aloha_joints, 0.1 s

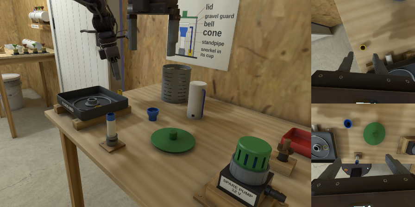R joints 125 30 -122 98 -74 27 153, 506 -160 247, 0 0 -100, 0 -100 0, 110. L joints 98 18 -125 60 -54 19 110, 661 163 94, 17 -9 -98, -47 -88 0, 48. Torso joints 722. Camera 137 -484 301, 72 59 -37, 64 -76 3
[1.716, 0.321, -2.182, 1.039, -0.937, 0.339, 1.912, 0.43, 2.180, 0.531, -2.125, 1.706, -1.284, 0.479, 2.671, 1.00, 0.722]

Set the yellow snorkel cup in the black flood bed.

[1.652, 0.302, -2.186, 0.985, -0.882, 0.321, 1.877, 0.43, 2.180, 0.532, -2.125, 1.707, -1.284, 0.479, 2.671, 1.00, 0.722]
